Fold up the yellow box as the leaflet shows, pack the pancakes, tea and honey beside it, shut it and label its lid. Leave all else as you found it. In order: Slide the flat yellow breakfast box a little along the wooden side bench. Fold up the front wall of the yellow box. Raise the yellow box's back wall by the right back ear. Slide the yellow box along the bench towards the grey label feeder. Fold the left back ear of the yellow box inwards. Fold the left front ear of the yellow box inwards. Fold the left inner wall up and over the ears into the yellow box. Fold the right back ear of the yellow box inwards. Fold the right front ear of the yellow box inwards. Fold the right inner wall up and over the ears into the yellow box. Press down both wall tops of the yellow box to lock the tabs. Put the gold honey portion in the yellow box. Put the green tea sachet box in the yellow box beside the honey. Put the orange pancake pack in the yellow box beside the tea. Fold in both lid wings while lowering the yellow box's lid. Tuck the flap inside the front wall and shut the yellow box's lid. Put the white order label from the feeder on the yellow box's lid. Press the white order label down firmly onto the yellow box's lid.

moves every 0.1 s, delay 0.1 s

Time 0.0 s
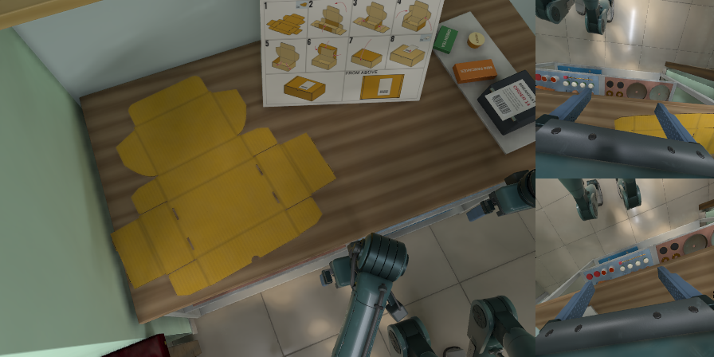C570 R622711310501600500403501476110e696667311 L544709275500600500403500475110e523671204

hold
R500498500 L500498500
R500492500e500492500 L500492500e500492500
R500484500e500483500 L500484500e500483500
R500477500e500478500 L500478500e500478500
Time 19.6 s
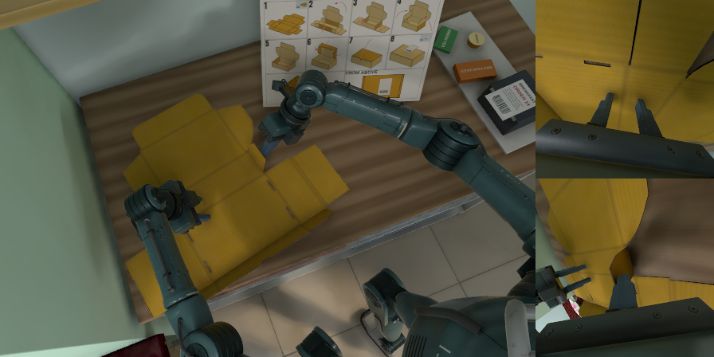C570 R498728349456585471571553547000e591688337 L462741317538590521453499588039e477687240

R520503514498500503520
R520503514497498500500
R517501512496497497531
R507501507498498496500
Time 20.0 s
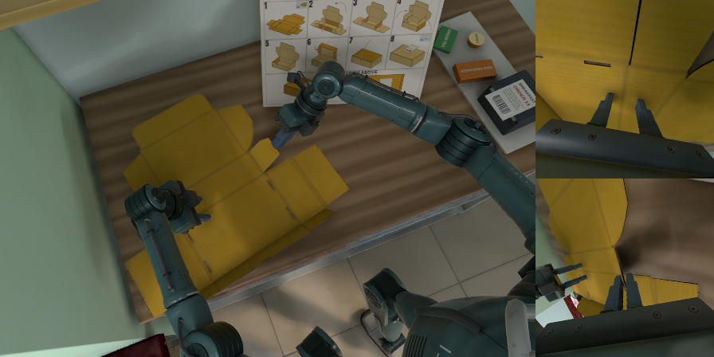C570 R506728354454583468569555546012e599690339 L462741317537590521453499588039e477687240

R496502500499498496511
R488506494498498495500
R484511492497497495492
R482514490497496495500
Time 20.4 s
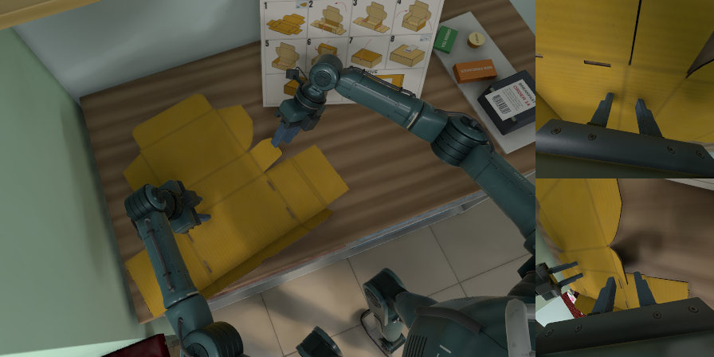C570 R507729355461585464571553547032e593687338 L462741317537590521453499588039e477687240

R482513488497497495490
R485513488
R489512491
R494509496
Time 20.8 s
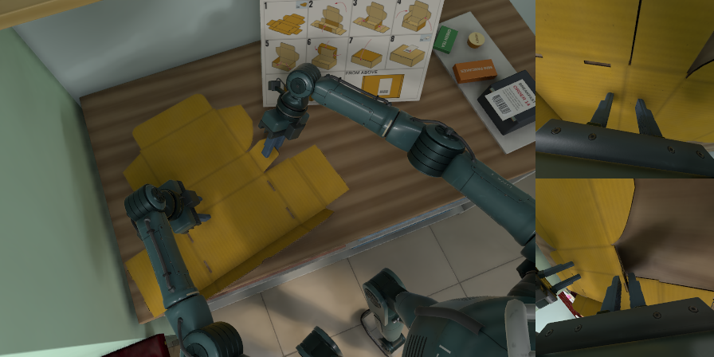C570 R500734350467585459572550548014e580684331 L462741317538590521453499588039e477687240

hold
hold
R499501501500500500486
hold
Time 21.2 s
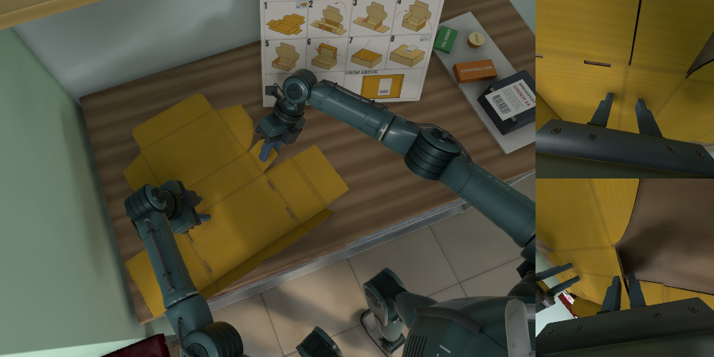C570 R499736348467585460572550548014e579684330 L462741317537590521453499588039e477687240

hold
hold
hold
hold
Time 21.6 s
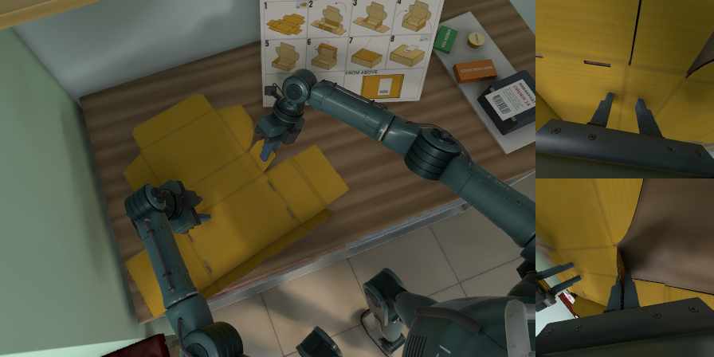C570 R498735348467585459571551548002e579684330 L462741317538590521453499588039e477687240

L504497494499497500500
L506481491498492500496e486501473
R502501500504499501500 L507473491497484500500e484497472
R503500498508498504500 L508478491494477500490
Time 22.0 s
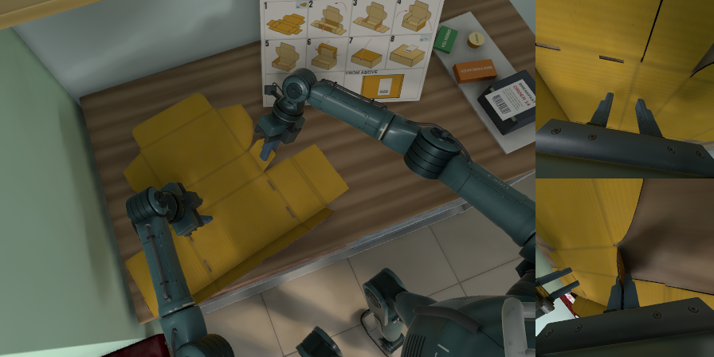C570 R498735348466585460571551548002e580684330 L464736315536591522445501584035e474688234

R504499498512498509500 L508489492492474499500
R505499497514498513500e543518517 L507496492491474499495
R505499496516498517500 L507500492491473498500
R506499496518497521500 L506501493492472499494
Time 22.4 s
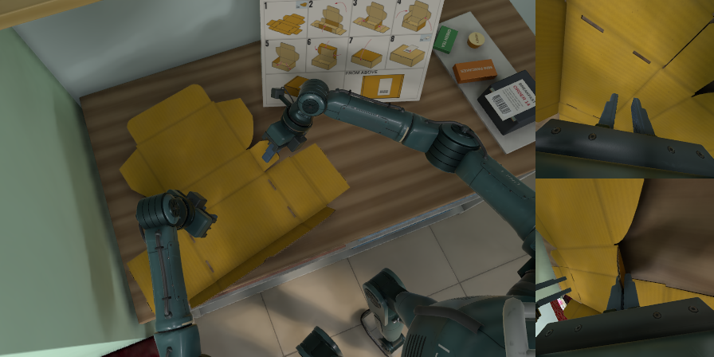C570 R500734347454585474562552559002e593691337 L468732311528593523418511557024e470688226

R506500495520495523500 L506502493492472499500
R507500495522494523500 L507502492492471499494
R506501495523493523500 L507502492493471499500
R506501495523492523500 L507501492494471499496
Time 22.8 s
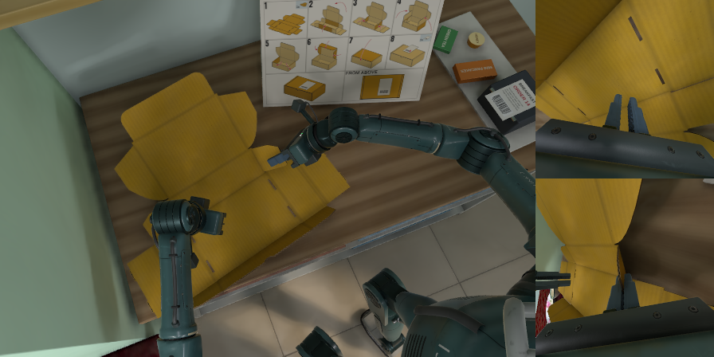C570 R502734345429570493540549577002e613700339 L471732307520596522403517516012e469689222

R506502496524493521500 L506502492495471499500
R506502496525495519500 L507502493495471499493e498501493
R505503495525497517500e521515489 L507503493495471499500
R504503495524499515500e516518485 L506505492496471499500
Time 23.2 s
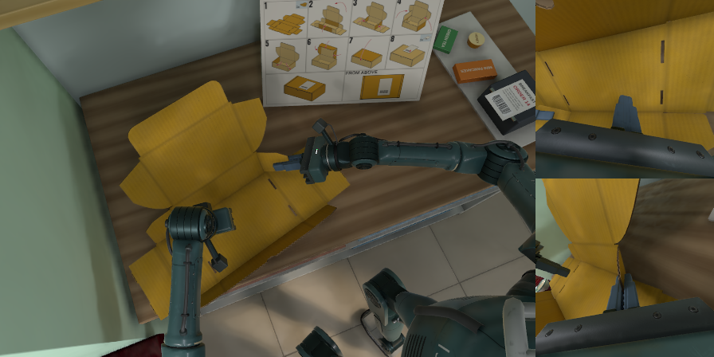C570 R504734342411545505520529593002e627708335 L474733304512597521406518472000e469691219

R503503495520500512500e511521481 L505515494497478499500
R502503496517500509500e507520481 L504524496499487499500
R502503497513500506500e505515484 L502524499500494500500
R502503498509500504500 L501518499
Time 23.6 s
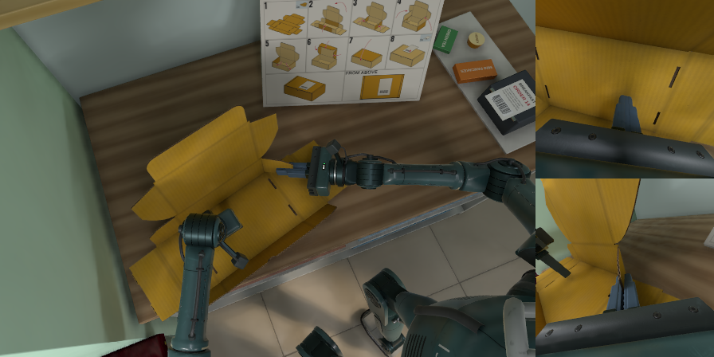C570 R506735340404526514517508598002e633716328 L476740302508598520418518446000e469694216

R510502499506499502500 L510509499
R520500498 L521508498
R527500499 L530508497499500499500
R527500499 L531508497
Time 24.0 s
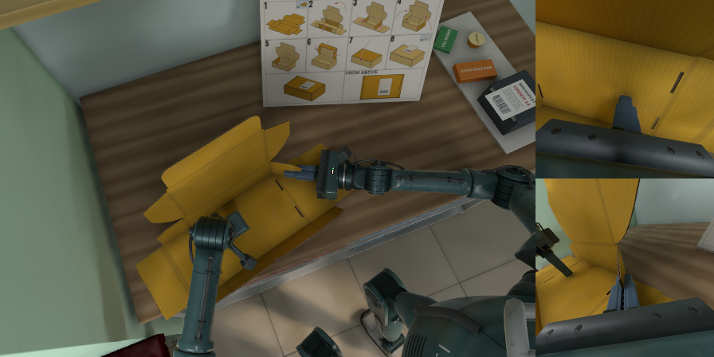C570 R512736339404522515516503599002e638719324 L480741301507598521418517445000e470696215

R518500499 L523508497
hold
hold
hold
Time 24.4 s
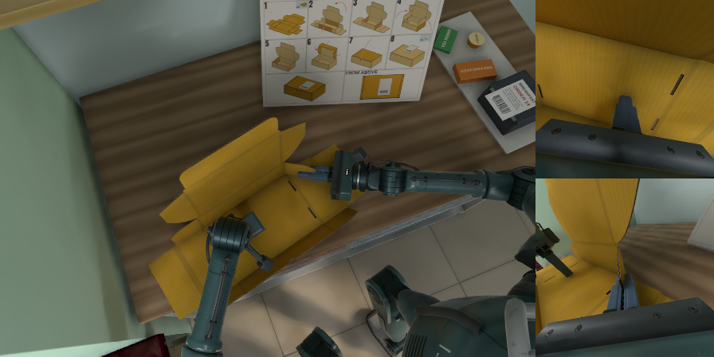C570 R519736339404521515516503599002e646717323 L487741301507598521418517445000e471697216

B499498498
B495493490
R500500501 B490486477
B485478464
R502497502 B481473456
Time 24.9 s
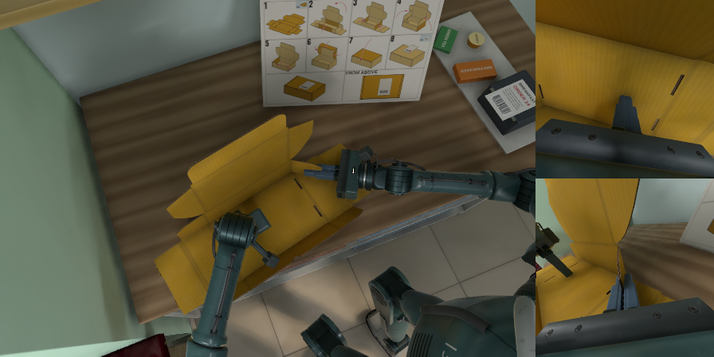C570 R525736341404522518519503598002e652717322 L493741304508598520417518448000e474697220

B480471454
B480472456
R499499501 B483476462
R498502501 B488483472
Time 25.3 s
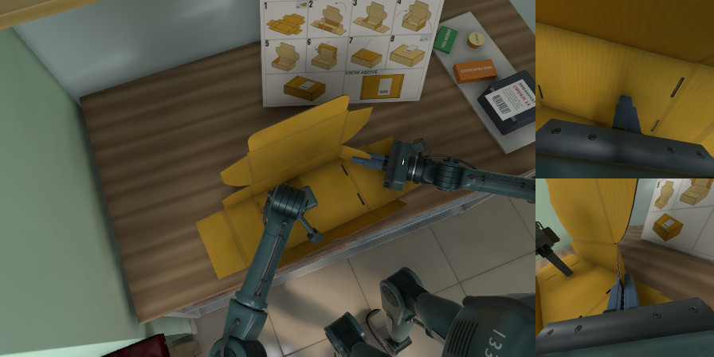C570 R557735350408523530532503595002e680716315 L520741318510598519410517460000e489697237

B494491485
L500509499
hold
hold
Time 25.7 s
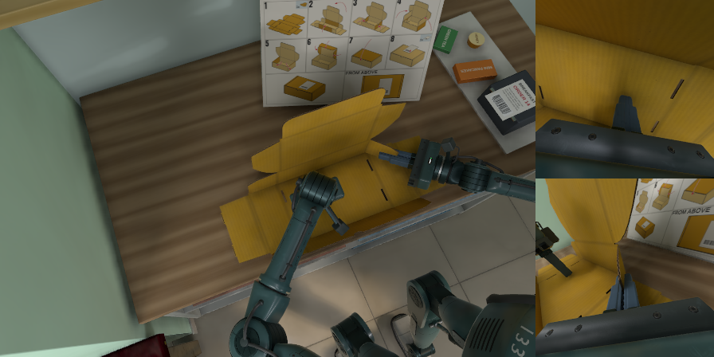C570 R569736352409522536537503593002e690717309 L531741322511598518408517465000e496697243

hold
R499500500500500500500 L499497499500500500500
R497502496 L494479496500500499500
R497503494502500499500 L487462492501500497500
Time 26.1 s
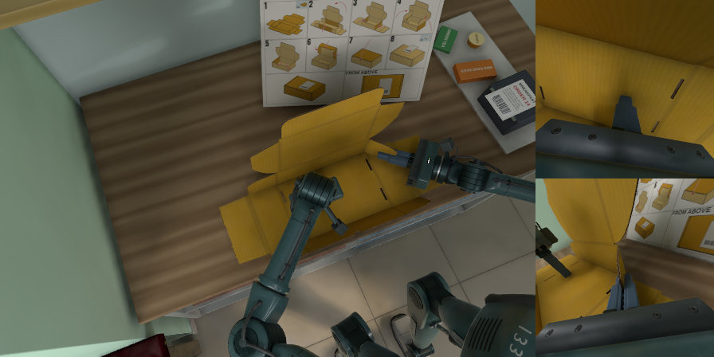C570 R569736353409522536538503593002e690717309 L531741322512598518408518464000e496697243

R498503494 L474464489503500492500
L461475488505500487500
L454484488507500484500
L453487488507500484500
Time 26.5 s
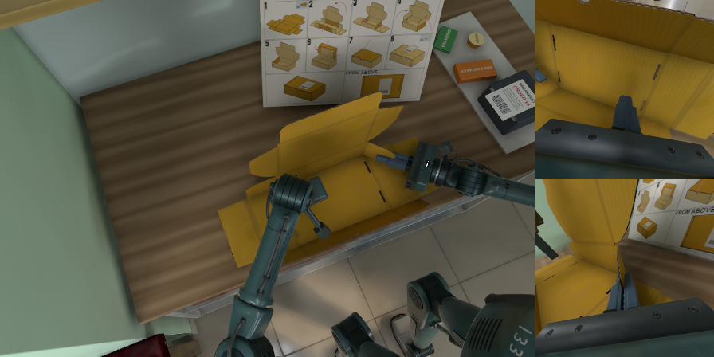C570 R568736351409522537538502593002e689719308 L520727317523595522411529465000e490692234

L453492487507500484500
L452496487507500483500
L452499487507500483500
L456500488507500485500
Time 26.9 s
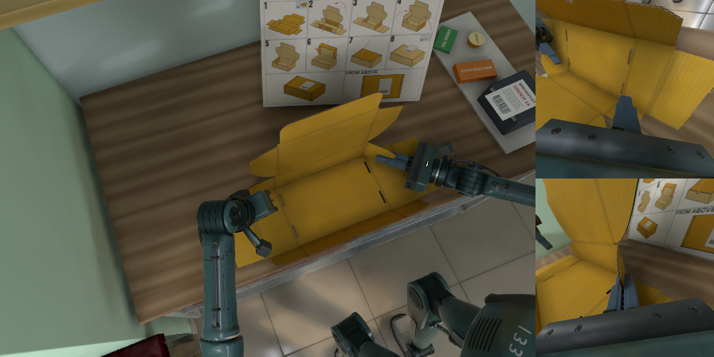C570 R568736351409521537538502593002e689719308 L499723312545583533422554469000e486691221

L473500492505500491500
L491500497
L500501500500500500500
hold
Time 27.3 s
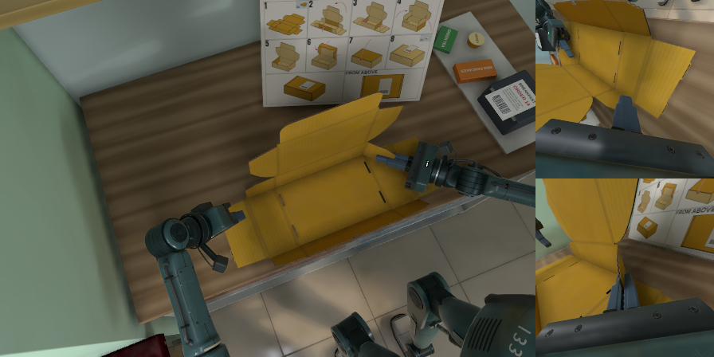C570 R568736351409521537538502593002e689719308 L487723308556573539431567474000e486691219

hold
hold
hold
hold
R501503500 L496508517500499499500
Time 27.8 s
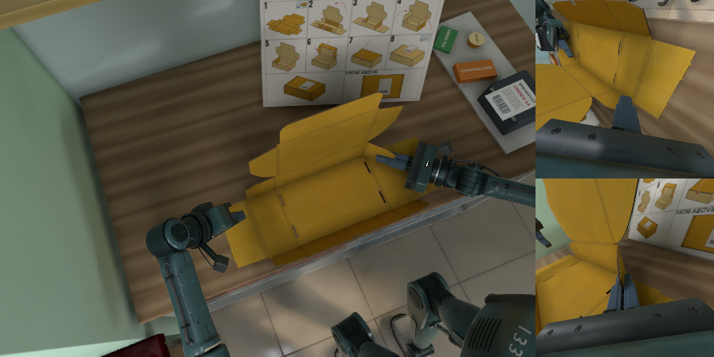C570 R568736351409521537538502593002e689719308 L487723308556573539431567474000e486691219

R501503500502499500500 L491517534500498497500
R500503500 L490522541501499497500
L492520539501500498500
L507515534501500499500
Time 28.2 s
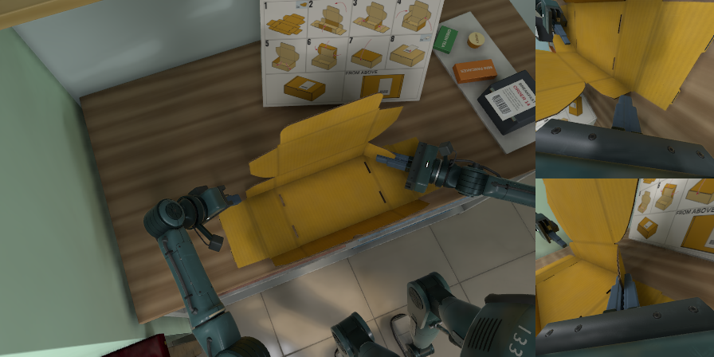C570 R568736351409521537538502593002e689719307 L483730322558571540434570473000e489693233

L524509526
L522504505500499500500e499508490
L513501483
L512501471
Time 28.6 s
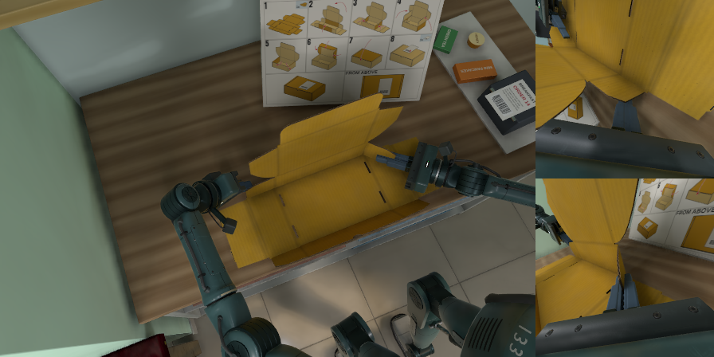C570 R568736351409521536538502593002e689719307 L491733328559570540434571473000e493694241

L519501471
L528501477499501502500
L535500484499500503500
L537500495502497505500
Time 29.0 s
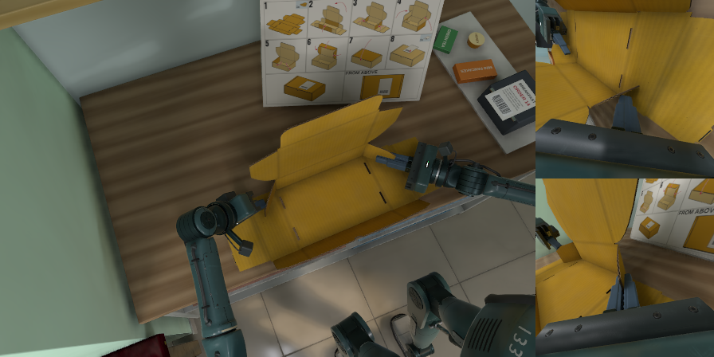C570 R568736350409521535536501593002e689718308 L500733317557571540433569473000e490698224

L536501503506493507500
L532501511509491508500
L527500516510491507500
L521499520510492505500
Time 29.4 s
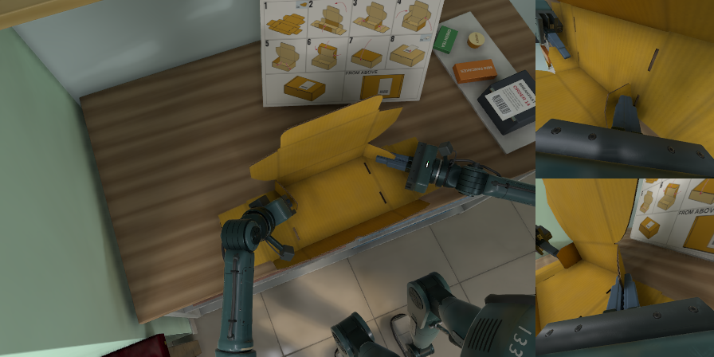C570 R568736350409521535536501593002e689718308 L515733319544572553429564471000e490700216

L516500523509493503500
L511500525506495502500e505506514
L506500523503497501500
L502499515
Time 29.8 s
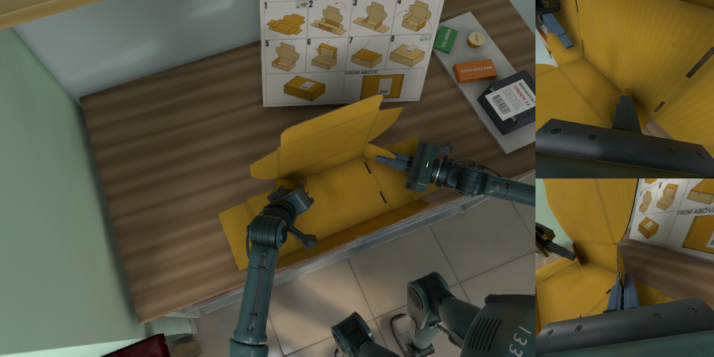C570 R568736350409521536537501593002e689718308 L521733329536568564429564471000e492703219

L500500504
L494500485496503499500
L487500467492507497500
L478500465490509496500
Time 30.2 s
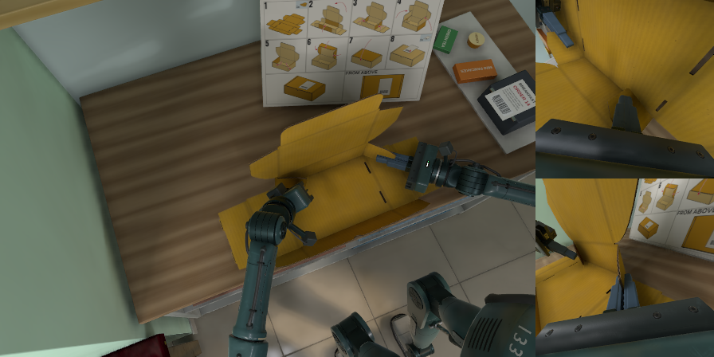C570 R568736350409521536537501593002e689719308 L520733327538570561429564471000e492703220

L471501472490509496500
L463500483491508496500
L459499490492505496512
L465501483486494493500
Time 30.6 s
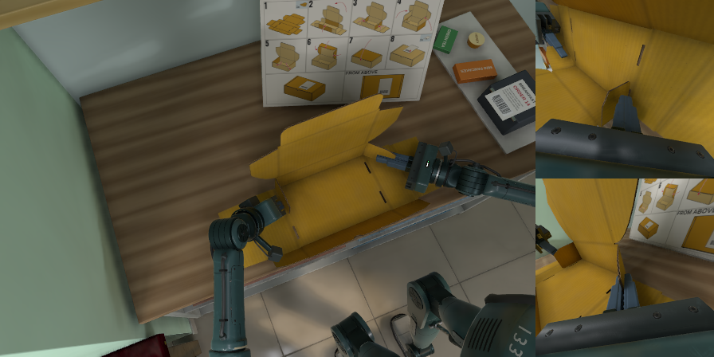C570 R568736350409521536537501593002e689719308 L506733316549574546429564471000e489698216

L474503471477480490521
L479504465473472489500
L482504463473471490517
L488503460474471492500
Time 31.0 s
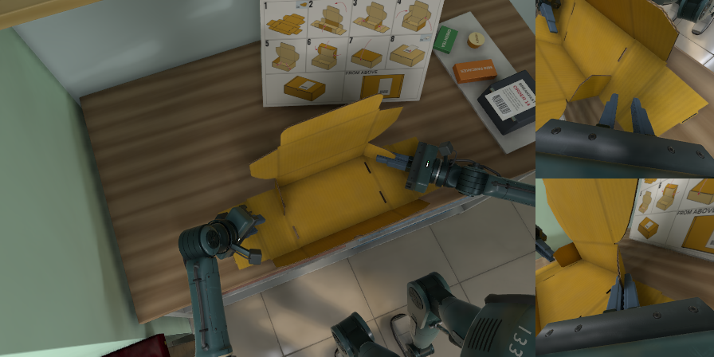C570 R568736350409521536537501593002e689719308 L495734304549580535453557433028e487693213

L497502456475470493520
L509502453478472494500
L518500453480474496521
L522499453482474497500
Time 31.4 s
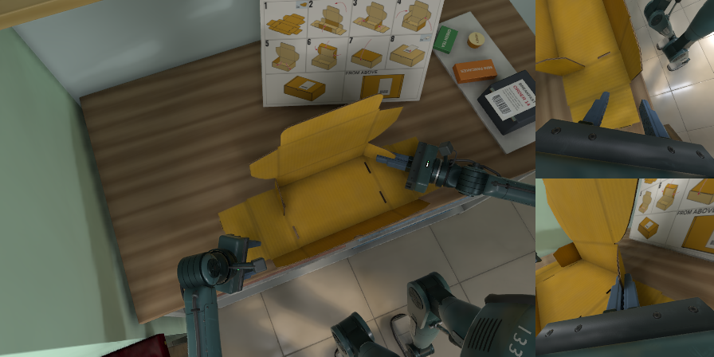C570 R568736350409521536537501593002e689719308 L496735285545586525493531405057e485686199

L523499453483474497521
L527500457484476498500
L531500466485479498511
L528500492491487499500
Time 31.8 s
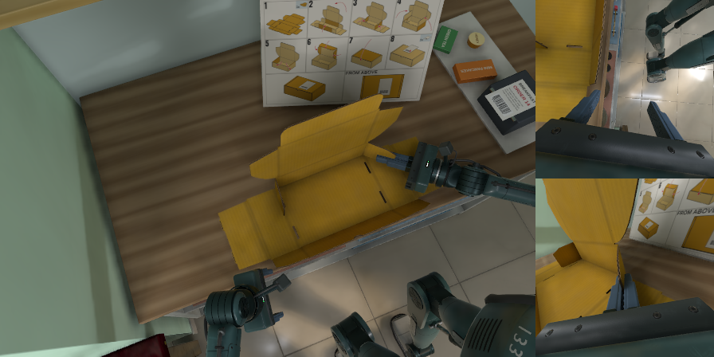C570 R568736350409521536537501593002e689719308 L507735265540590518530506405087e486669183

L521500521497495499500
L506500541e495543534
L492500548
L492500545500500500500
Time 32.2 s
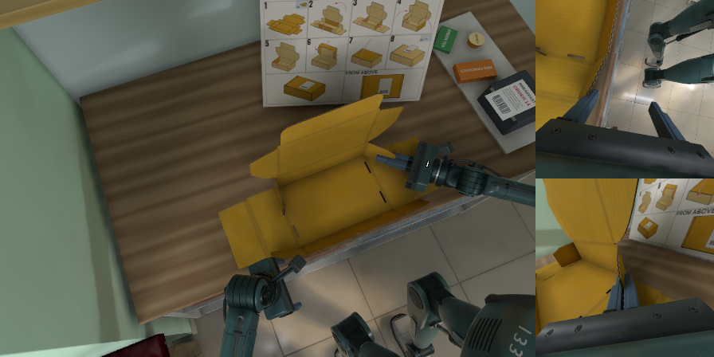C570 R568736351409521536538501593002e689719308 L513734275539590516537500407087e485677189

L501502538
L512503532
L520501528500500500494
L524501522
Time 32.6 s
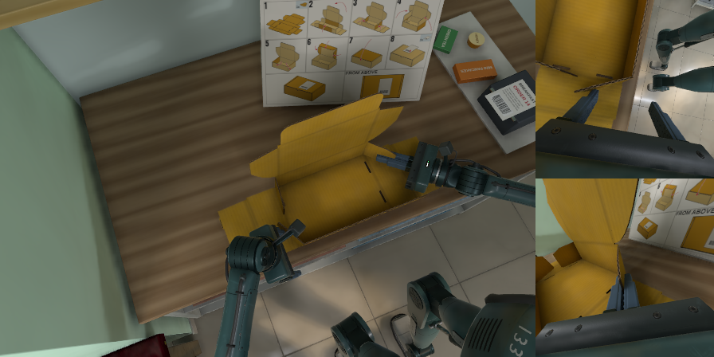C570 R568736351409521536538501593002e689719308 L515735290540590516537500407086e485689206

L526501517500500500485
L526500514
L524500513500500500460
L515500509500500500460
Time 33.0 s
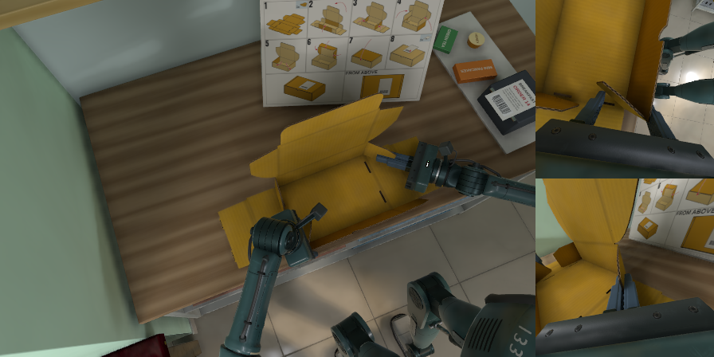C570 R568736351409521536537501593002e689719308 L526735298539591516537500407062e487694216

L506500504500500500460
L500500501500500500490
L499500500500500500490
L499500500500500500490
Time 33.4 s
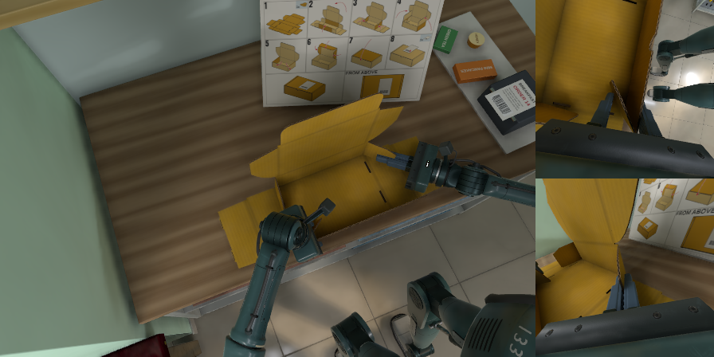C570 R568736351409521536537501593002e689719308 L529734299539591515537500407039e488696219

L499500500500500500490
L500501500500500500490
L500501500500500500490
L500500500500501500490
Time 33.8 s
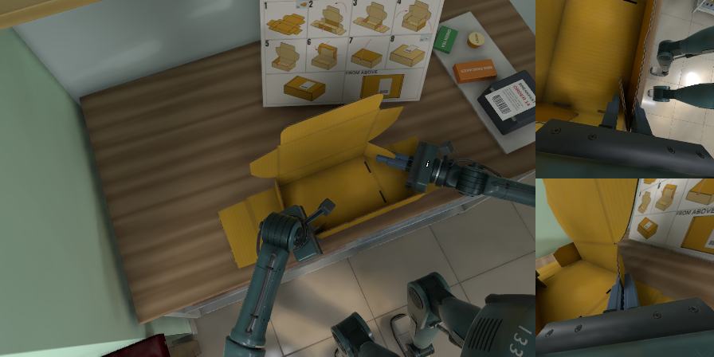C570 R568736351409521536537501593002e689719308 L529734299539591516538500407017e488696219

L499500500500501500493
hold
L500500501500500500532
hold
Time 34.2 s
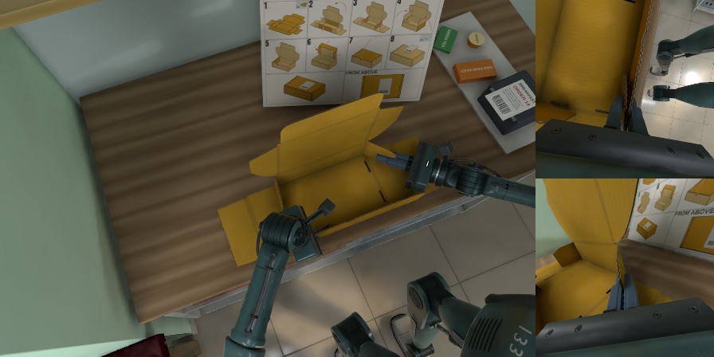C570 R568736351409521537538501592002e689719307 L529734299539591515537500407015e488696219

hold
hold
hold
hold
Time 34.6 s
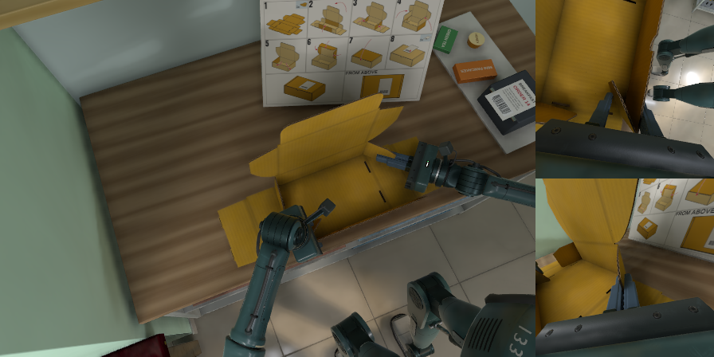C570 R568736351409521537538501593002e689719307 L529734299539591515537500407042e488696219

L499500501
L494500504
L488501507
L483501503500500500503
L480500497
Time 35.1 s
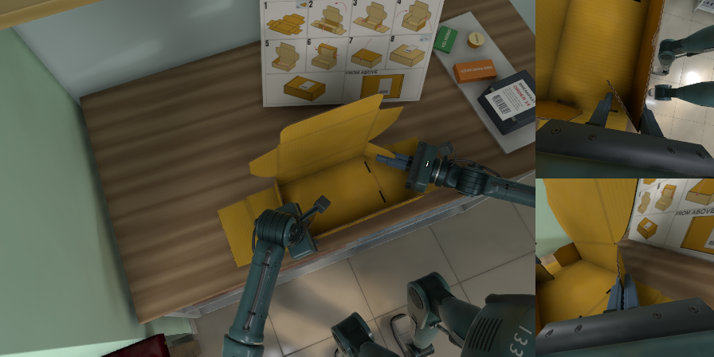C570 R568736351409521537538501593002e689719307 L525735301539591515537500407043e488696220

L473500491
L465500487500500499514
L461498483501500497500
L462495480502500495520
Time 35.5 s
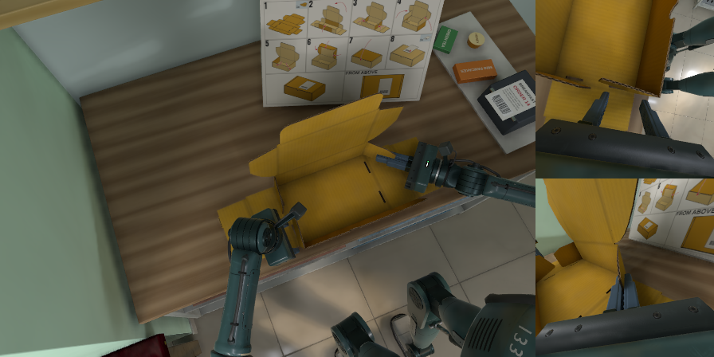C570 R568736351409521536537501593002e689719307 L512734297540590516537500407058e486693214

L462494479502500495500
L462494479502500494521
L462494479502500494500
L462494478502500494521
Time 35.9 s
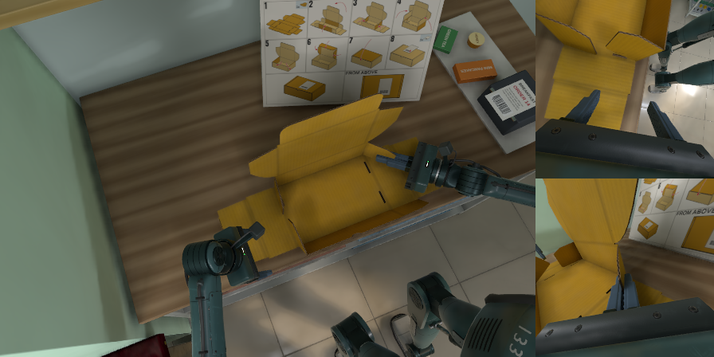C570 R568736351409521536537501593002e689719308 L496732287548586519537500407087e485688204

L462494478502500494500
L463494479502500495500
L477496487501500497500
L492499496
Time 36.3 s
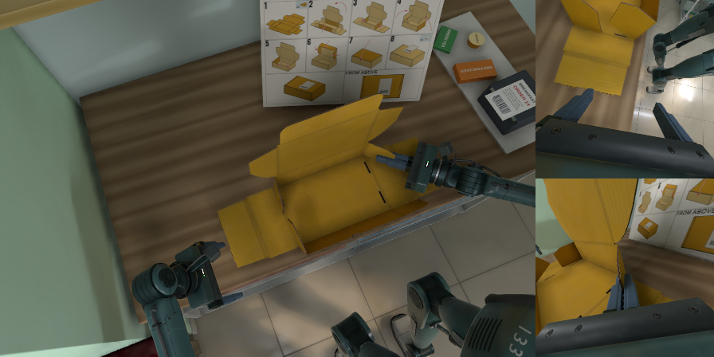C570 R568736351409521536537501593002e689719308 L480729278554581522538501407104e484684199

hold
hold
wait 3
L500500501
hold
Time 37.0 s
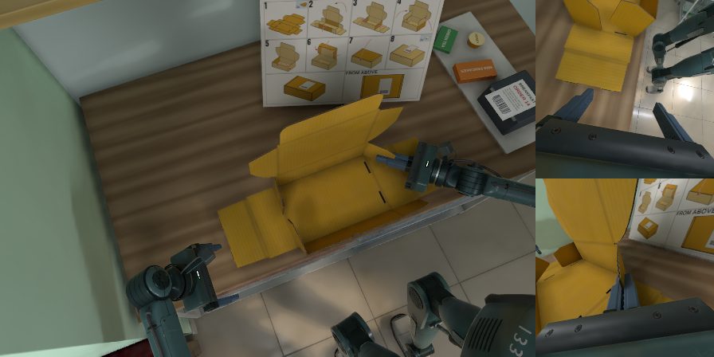C570 R568736351409521536537501593002e689719308 L479729278554581522537500407104e484684199

hold
R501502500 L499500501
R501500500501500500500 L498502502500501499500
R501498500500500502500 L500509503500501498500
R502495501500500504500 L502516502501500497500
